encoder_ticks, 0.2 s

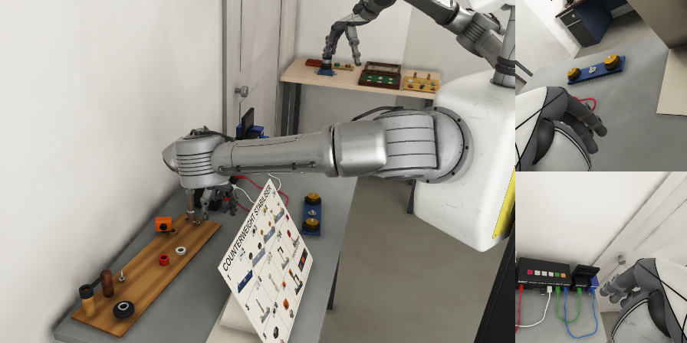R joints 80 59 -44 97 -112 93 -131, 650 -183 1324, 0 0 -100, 100 0 0, 104, tips 9 -10 133, 25 112 135, 7 113 135, -11 113 131. L joints 61 48 -74 70 119 -60 -79, 667 241 913, 0 1 -100, 13 99 1, 55, tips 12 -12 135, 24 -92 137, 6 -74 130, -11 -43 71. Torso joints 864. Base. Camera -346 876 1703, 70 -53 -48, -59 -80 3
2957,2725,1552,3156,772,3110,560,104,9,-10,133,25,112,135,7,113,135,-11,113,131,2746,2594,1211,2844,3400,1364,1146,55,12,-12,135,24,-92,137,6,-74,130,-11,-43,71,864,0,0,2048

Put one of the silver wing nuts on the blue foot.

2957,2725,1552,3157,772,3110,560,104,9,-10,133,25,112,135,7,113,135,-11,113,131,2746,2594,1211,2845,3400,1364,1147,71,9,10,133,18,-112,134,6,-47,87,-11,-44,71,864,0,0,2048
